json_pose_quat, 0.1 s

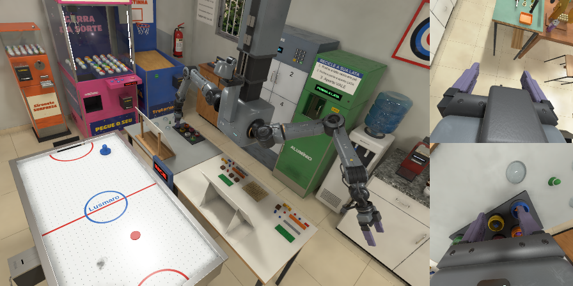R 48 -734 86, 4 0 -100, -28 -96 -1, 67. L -50 892 453, -10 70 -71, 99 14 0, 94. Base. Camera 968 933 1322, -52 -61 -60, -82 56 13
{"right": {"position": [0.048, -0.734, 0.086], "rotation": [0.001, -0.990, 0.141, -0.019], "gripper": 0.067}, "left": {"position": [-0.050, 0.892, 0.453], "rotation": [0.287, -0.607, -0.698, -0.250], "gripper": 0.094}, "base": [0.000, 0.000, 0.000]}

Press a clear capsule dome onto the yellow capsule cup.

{"right": {"position": [0.080, -0.771, 0.076], "rotation": [-0.001, -0.990, 0.141, -0.009]}}
